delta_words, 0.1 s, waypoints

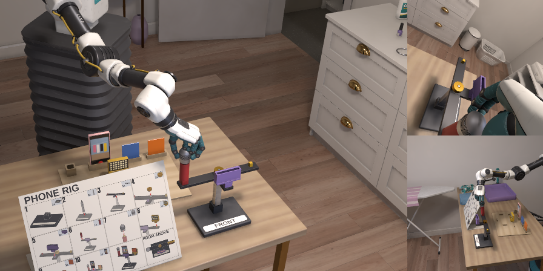R 5 1096 1440, 0 100 0, 99 0 15, 29, tips 14 23 124, 23 67 125, 6 67 125, -11 43 56, -22 41 51. Base. Camera 1373, 3 58 81, 100 -5 0

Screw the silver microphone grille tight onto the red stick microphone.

R right 0 cw 3 close 14t502513497i499494499m501495498r500501500l500501500 B499500499
